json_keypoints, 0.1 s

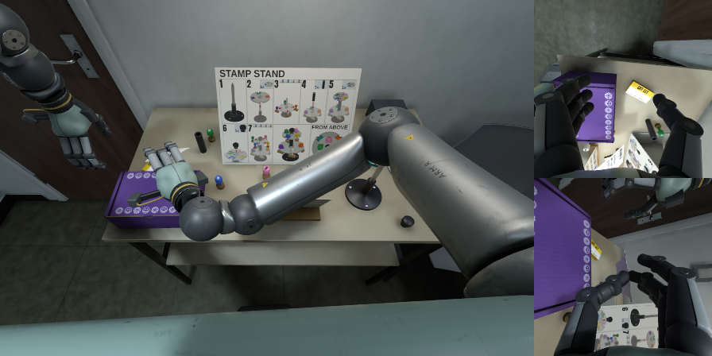R 490 228 205, 78 54 -31, 37 1 93, 0, tips 0 1 141, 23 29 147, 0 13 143, -23 29 147. L 575 420 174, 3 1 -100, 100 -3 3, 90, tips 0 55 146, 23 -53 147, 0 -53 147, -23 -53 147. Base. Head -3 56. Camera 126 -1 669, 56 -3 -83, -5 -100 0
{"right": {"points": [396.6, 162.4, 242.2, 486.4, 227.7, 195.5, 493.8, 227.8, 214.1], "thumb": [0.0, 1.1, 141.1], "index": [23.0, 29.3, 146.9], "middle": [0.0, 13.4, 143.0], "ring": [-23.0, 29.3, 146.7]}, "left": {"points": [570.8, 419.3, 294.4, 629.9, 418.9, 176.3, 519.9, 422.0, 172.6], "thumb": [0.0, 54.7, 145.7], "index": [23.0, -53.1, 146.9], "middle": [0.0, -53.1, 147.1], "ring": [-23.0, -52.5, 146.8]}, "base": [0.0, 0.0, 0.000], "head": [-0.052, 0.977]}

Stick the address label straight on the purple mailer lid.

{"right": {"points": [385.6, 209.3, 229.8, 475.2, 274.7, 183.0, 482.5, 274.9, 201.6], "thumb": [0.0, 12.7, 134.0], "index": [23.0, 29.0, 146.8], "middle": [0.0, -3.0, 135.8], "ring": [-23.0, 29.9, 146.6]}, "left": {"points": [570.9, 419.0, 294.7, 630.3, 418.7, 176.6, 519.7, 421.8, 172.9], "thumb": [0.0, 55.1, 145.6], "index": [23.0, -53.5, 146.9], "middle": [0.0, -53.5, 147.0], "ring": [-23.0, -52.6, 146.7]}}
